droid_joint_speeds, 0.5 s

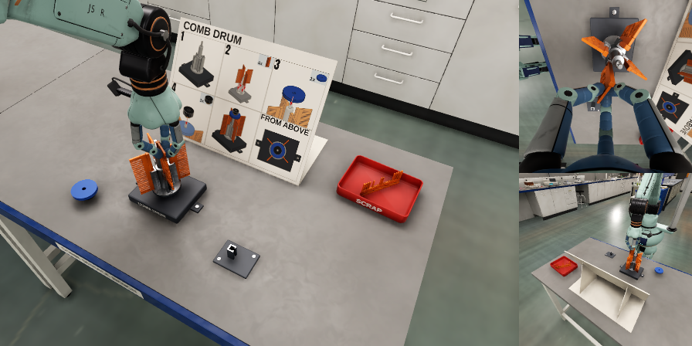R joints -15 25 95 -1 54 36, 487 135 180, -1 2 -100, 93 -36 -2, 0, tips 0 -10 146, 5 4 145, -5 4 145. Torso joints 284. Base. Camera 163 -342 704, 55 41 -73, 60 -80 1

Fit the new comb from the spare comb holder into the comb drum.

[0.00, 0.09, 0.05, 0.00, -0.14, 0.00, 0.89, 0.000, 0.000, 0.000, 0.000, 0.000, 0.000, 0.000, 0.000, 0.000, 0.000, 0.000, 0.000, 0.000]
